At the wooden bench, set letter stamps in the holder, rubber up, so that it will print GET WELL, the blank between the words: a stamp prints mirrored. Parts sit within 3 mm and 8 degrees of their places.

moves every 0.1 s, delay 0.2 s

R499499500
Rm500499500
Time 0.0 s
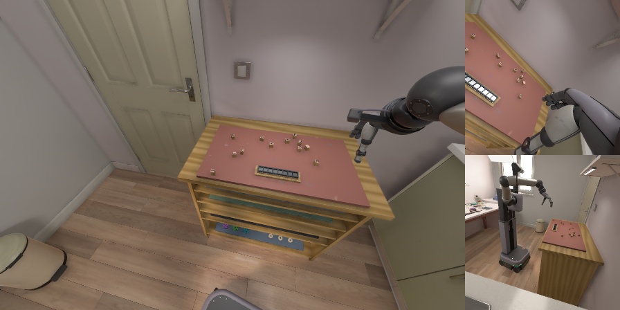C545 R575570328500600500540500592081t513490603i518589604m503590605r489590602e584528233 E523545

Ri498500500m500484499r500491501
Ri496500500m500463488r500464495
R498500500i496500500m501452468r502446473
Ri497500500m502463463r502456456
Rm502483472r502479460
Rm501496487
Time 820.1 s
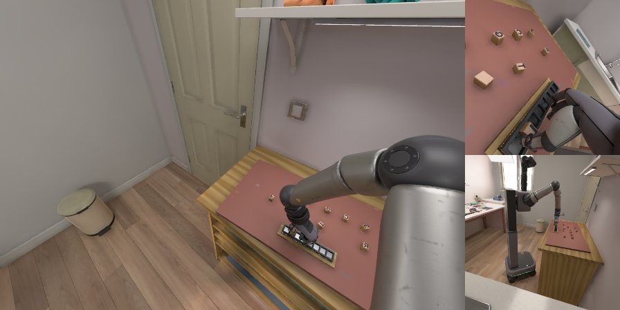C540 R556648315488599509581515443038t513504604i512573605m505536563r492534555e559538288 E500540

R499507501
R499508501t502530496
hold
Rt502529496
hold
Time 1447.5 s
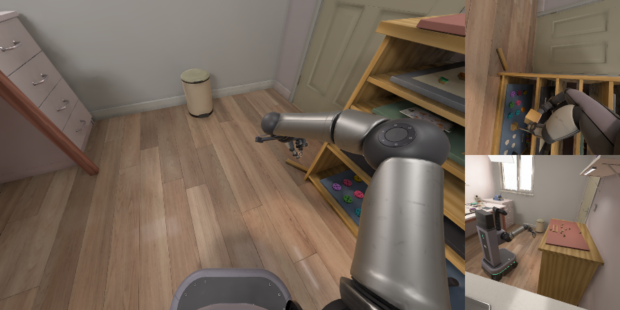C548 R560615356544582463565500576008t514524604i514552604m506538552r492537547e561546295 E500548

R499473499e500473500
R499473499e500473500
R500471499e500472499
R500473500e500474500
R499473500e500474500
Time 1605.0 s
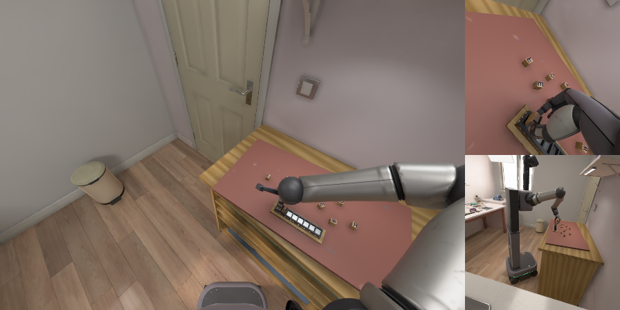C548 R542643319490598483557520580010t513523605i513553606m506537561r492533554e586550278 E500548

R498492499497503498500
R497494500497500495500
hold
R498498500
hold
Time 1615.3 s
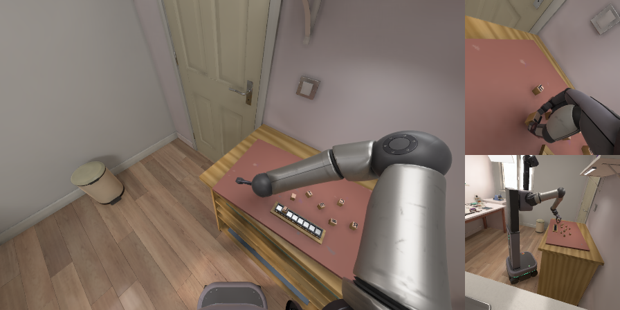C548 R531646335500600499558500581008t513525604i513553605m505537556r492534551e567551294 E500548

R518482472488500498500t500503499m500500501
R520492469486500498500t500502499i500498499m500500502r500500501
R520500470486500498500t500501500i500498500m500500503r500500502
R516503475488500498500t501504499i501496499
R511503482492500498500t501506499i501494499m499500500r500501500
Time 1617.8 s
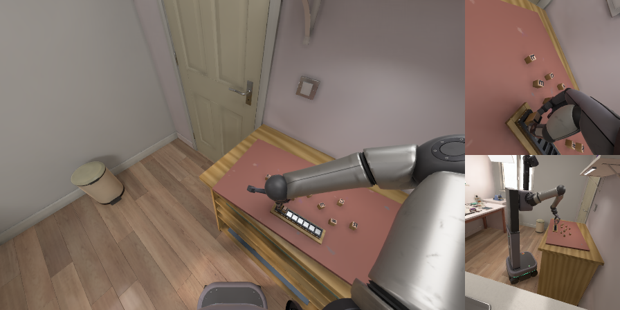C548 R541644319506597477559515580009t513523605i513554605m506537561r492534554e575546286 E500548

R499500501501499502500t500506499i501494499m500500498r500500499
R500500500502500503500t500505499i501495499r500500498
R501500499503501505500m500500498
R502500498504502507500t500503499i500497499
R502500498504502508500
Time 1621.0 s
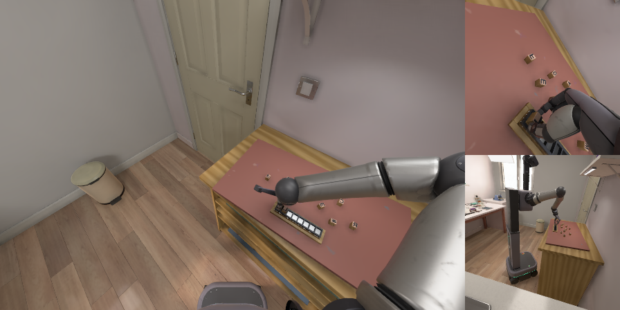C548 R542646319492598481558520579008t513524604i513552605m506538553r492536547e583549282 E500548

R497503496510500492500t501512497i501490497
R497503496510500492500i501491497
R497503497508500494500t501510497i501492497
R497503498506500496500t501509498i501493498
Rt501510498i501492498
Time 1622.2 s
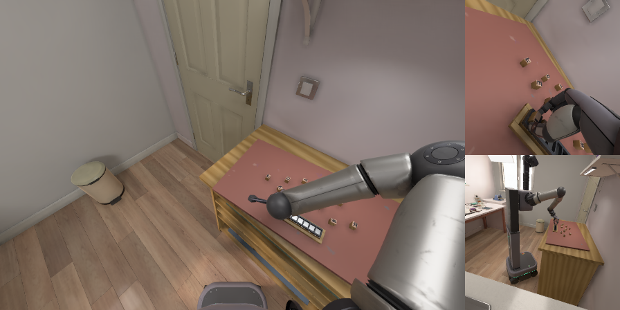C548 R542647318504600497560500580007t513525604i513552605m506538553r492536547e577550287 E500548

Ri501489496
Ri502489497
hold
Rt502513496i502487496
hold
Rt502512497i502488496
Rt502511497
hold
hold
hold
Rt501513497i501488496
R499502500
hold
hold
Rt502511497i502489497
Rt502510497i502490497
Rt501509498i501491498
Rt501508498i501492498
hold
R499501500t501507498r500500501
Ri501493498m499500501
Rt501506498
Rt501507498m500500502r500500501
Rt502510498i502491497m500500501
Rt502513497i502487496
Rt502514496i502486495m500500499r500500499
hold
hold
Ri502487496
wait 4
Rt502512497i502487496
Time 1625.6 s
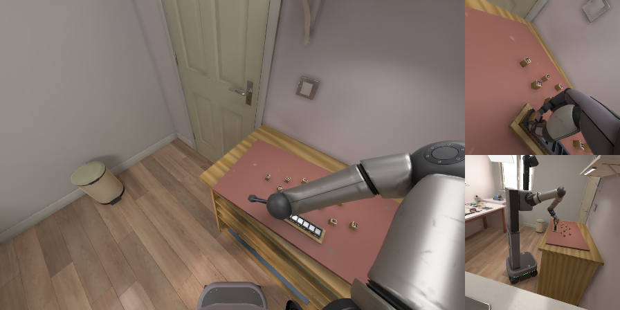C548 R542647318504600497560500580008t513525604i513552605m506538553r492536547e577550287 E500548

Ri502488496
hold
Rt501509497i501490497
Rt500504499i500496499
R499500500t500499500i500501500
Rt500498500i500502500
R499499499t500497500i500503500
Rt500497500i500504500
hold
Rm500499503r500499503
R499499500m500499506r500498505
Rm500499506r500498506
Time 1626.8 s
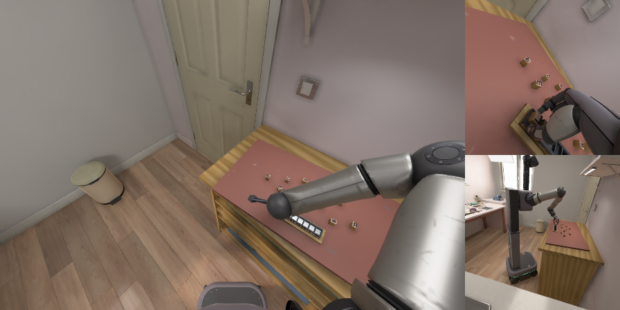C548 R542647318504600497560500580014t512521604i513558605m506538553r492536547e577550287 E500548

Rm500500505r500499505
Rm500500502r500500504
Rm500500502
Rm500500502
hold
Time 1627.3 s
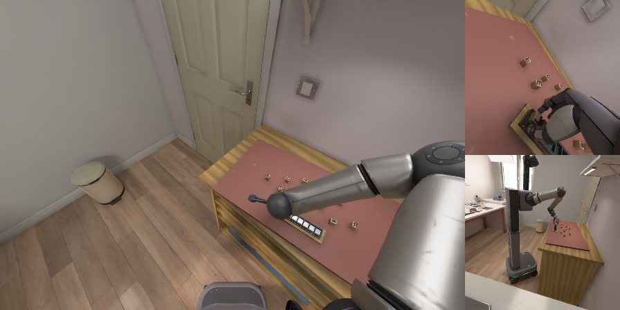C548 R542647318504600497560500580014t512521604i513558605m506536560r492534555e577550287 E500548

hold
Rt500493500i500507500
Rt500485500i500515500
Rt500484500i500515500
R499498499t500489500
R499495499e504500497
R499492500
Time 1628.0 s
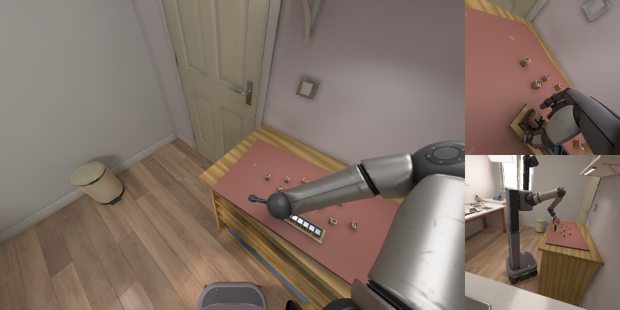C548 R542647318504600497560500580035t512507605i513572605m506536562r492534555e577550287 E500548

R500487502500502500500
R501484505500506500500
R502483512500514500500
R504485521501523501500
R507491530502531501500
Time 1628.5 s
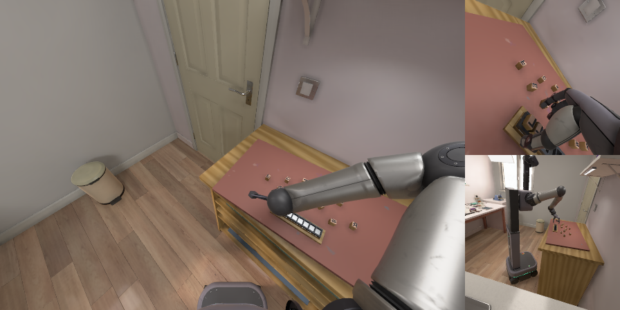C548 R542643319504600497563500578039t512504605i513574605m506536562r492534555e578548285 E500548

R509498535502536501500
R509504536502538501500
R508507535502537501500
R506507529502532501500
R504506522502524500500
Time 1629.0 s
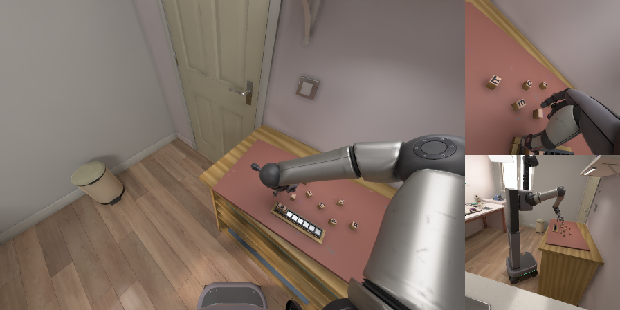C548 R546641332501600498591500540039t512504605i513574605m506536562r492534555e573549289 E500548

R502503512502515500500
R501501505
hold
hold
hold
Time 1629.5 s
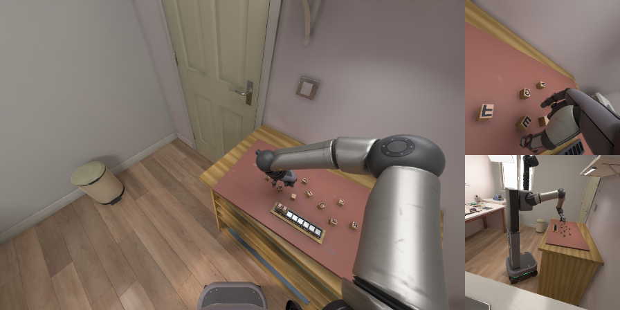C548 R547643339500600500599500514039t512504605i513574605m506536562r492534555e568554295 E500548

R499506500t500507500i500491500
R499512500t500511500i500488500
R499516500t500511500i500488500
R499516500t500509500i500488500
R499514500t500509500i500495500
R499510500t500509500i500495500
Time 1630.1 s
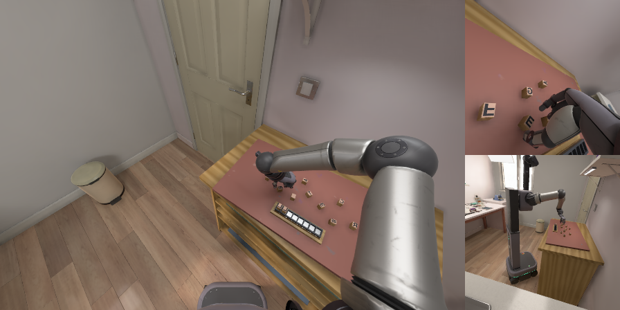C548 R548646340500600500599500514025t512513605i513564605m506536562r492534555e567556296 E500548

R499506499t500501499i500496499
Rt501504498i501490498m500500498r500500498
Rt500501500i500499500m500500501r500499500
Rt500506499i500497499m500500499r500500499
Rt500507499i500497499m500500498r500500498
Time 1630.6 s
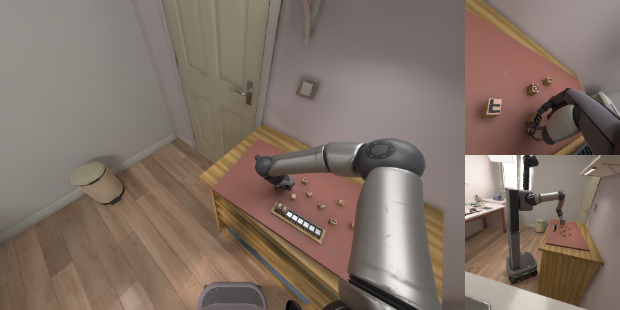C548 R548650340500600500599500514012t512521604i513554605m506536562r492534555e566558297 E500548

Rt501507499
Ri501496499m500500497r500500498
Ri501495499m500500497r500500498
R499496500r500500498
R499491500t500505499m500500497r500500498
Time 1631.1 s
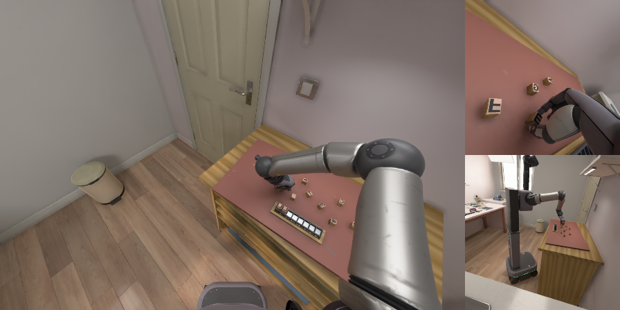C548 R548651340500600500599500514008t513524604i513553604m506536559r492534552e566558297 E500548

R499484499500502500500
R499477496499506500500i501494499r500501498
R500473493499514501500t500506499m500501499
R500472489498524502500
R501476485498534503500
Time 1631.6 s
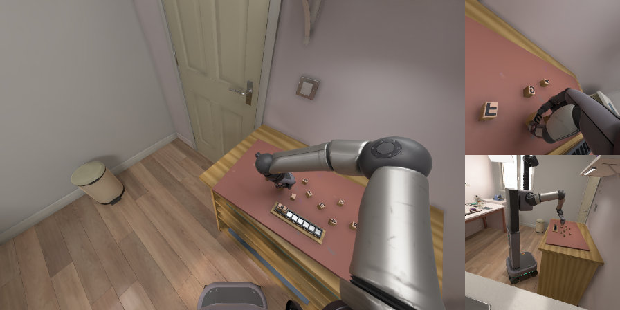C548 R548646340500600500599500511008t513524604i513553605m506536555r492534550e567556296 E500548

R501483481497542503500r500501499e507503497
R502490478497549504500t501504499i500496499r500501500
R502496475498554505500t501503499i500497499m500500501r500500501
R503498473499559506500t501502499i500498499m500499502r500499502
R503499471500561507500t500502500m500499503r500499503
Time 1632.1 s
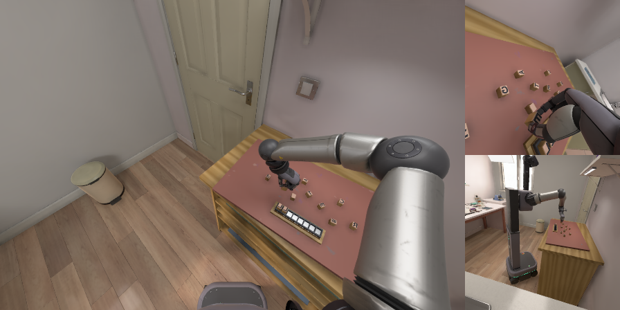C548 R548637333495600499593504463008t512524604i513553605m506537555r492536548e569554294 E500548

R502499470501563507500t500504499i500496499
R502499470502562506500t501506499i501493499m500500501r500500501
R501500471503561506500t501507498m500501499r500500498
R501501473503558505500i501493498m500501498
R500502475503553504500t500506499i500495499
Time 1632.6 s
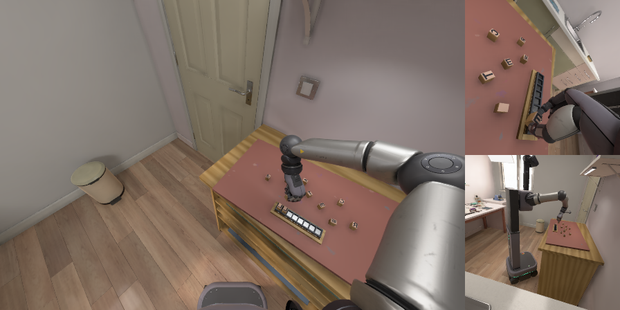C548 R549637322487599508529511405008t513524604i513553605m506536557r492535551e581557286 E500548

R500503477503547503500t500504500i500496499
R499504481503539502500t500503499i500497499m500500501r500500501
R499504486503529501500t500502499i500498499
R498502491502519501500m499499502r500500502
Rt500502500m499499503r500500502
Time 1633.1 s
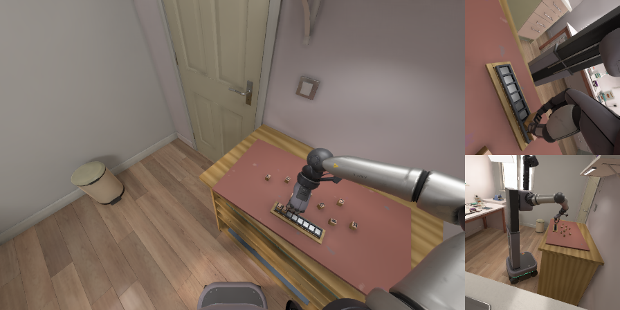C548 R550638313493597521456516412009t513524605i513553605m506537556r492535549e596561269 E500548

R499500498500504500500t500505499i501495499
Rt500507499i501493499m500500499r500500499
Ri501493498
Ri501494499r500500498
R499500500t500504499i500496499m500501499
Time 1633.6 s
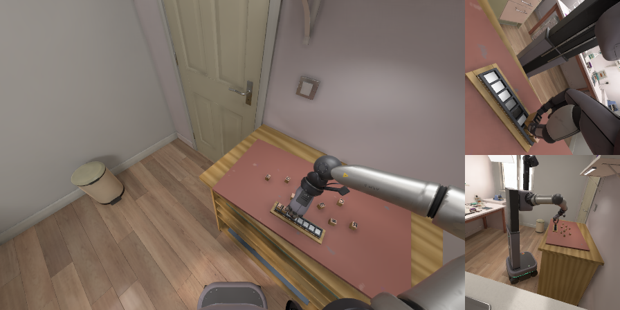C548 R550639310496597524442517421008t513524604i513553605m505536558r492535552e599563264 E500548

R500504500500500501500t500503499i500498499
R500508500499501501500t500502499i500498499m500500501r500500501
R500510500m500500502r500500502
R500510500i500498500m500499503r500500503
R499508500t501505499i501495499r500500502
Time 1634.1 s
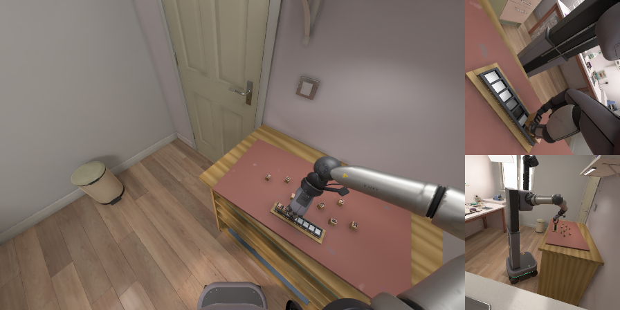C548 R550640310495597524441516421009t512524604i513553605m505537556r492535550e599563264 E500548

R499506500t501507499i501493498m500500499r500500499
Rt501506499r500500498
Ri501495498m500500498
Rt500504499i500496499m500500498
Ri500497499m500500499
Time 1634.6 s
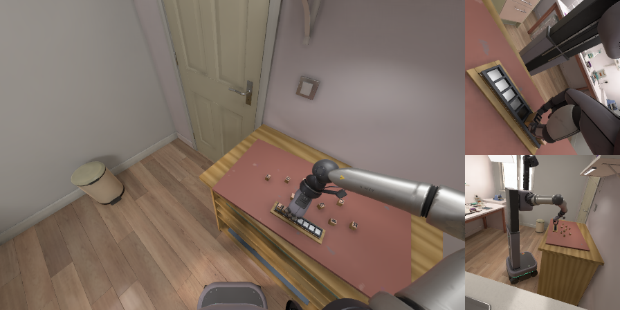C548 R550644310495597523441516421008t513524604i513553605m505537558r492535551e598564265 E500548

Rt501506499i501494499
hold
Rr500501499
R499499498501500500500t500504499i500496499
R499500498501500499500t500503499i500497499
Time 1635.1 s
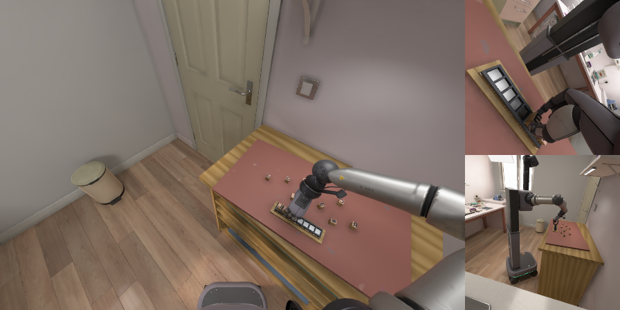C548 R550644310495597523441516421008t513524604i513553605m505537556r492535550e598564265 E500548

R498500499499500497500t500502499m500500501r500499501
R497500500498501496500i500498499m500500502r500499502
R496500501497501494500t500502500r500499503
R496501501497501493500t500504499i500496499m500500502
R496501501497501492500t500507499i501493499m500501500r499500500
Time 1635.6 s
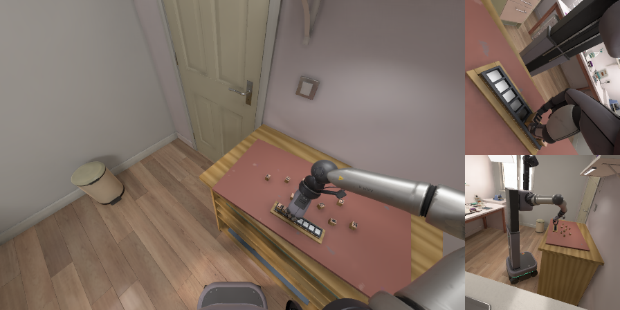C548 R550644310498597523441517421009t513524604i513553605m505537557r492535550e598563266 E500548

R497501501497502492500i501493498m500500498r500501498
R497501501498502493500r500500498
R498501500499501494500t501505499i501495499m500500498r500501498
R498501500t500504499i500497499r500500499
R498501500500500497500t500503499i500498499m500500501r500500501
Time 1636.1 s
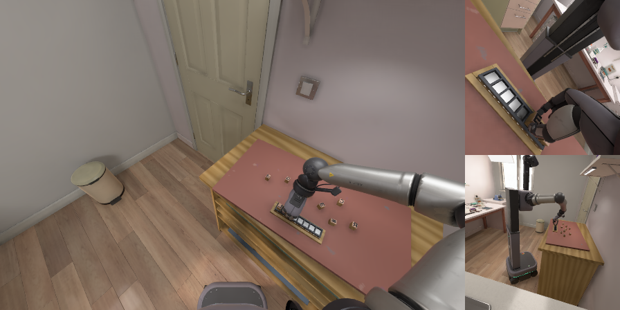C548 R549645311509598518441520422008t512524605i513552605m505537557r492535551e594560272 E500548

Ri500498499m500500502
Rt500502500i500498500r500499502
Rt501504499i501496499m500500502
Rt501507498i501493498m499500500r500500499
Rt501506499i501494499m500500499
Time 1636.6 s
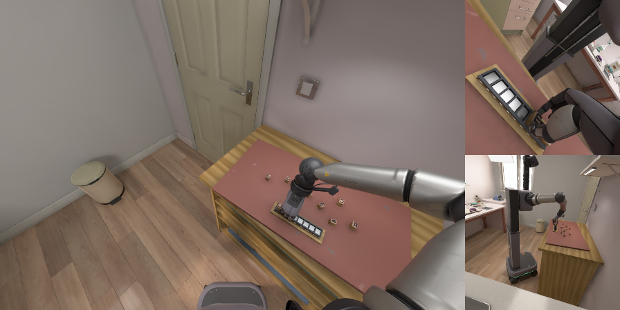C548 R549645311513598518442522422009t512524604i513554605m506537557r492535551e593559273 E500548

Ri501494499
R499500499500501500500t501513496i502487496
R500501499t502520493i503480492m500500498r500501499
R500502499t502517494i503483493r500501498
Rt501515496i502486495m500500498
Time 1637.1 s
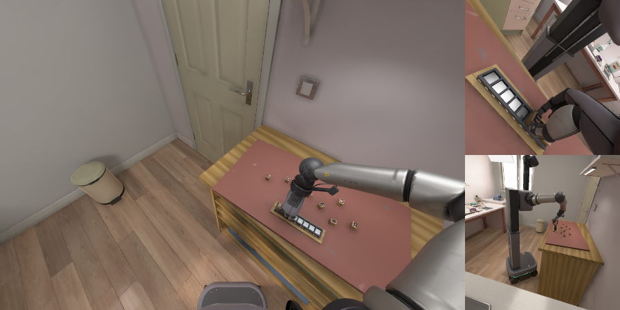C548 R549645311513598518442522422008t513525605i513553605m506537557r491535550e593559273 E500548

R499501500t501514496m500500498r500501498
Ri502487496
R499501500500500501500t501514496i502488496m500501498
Rt501513496i502489496r500500499
Rt501512496
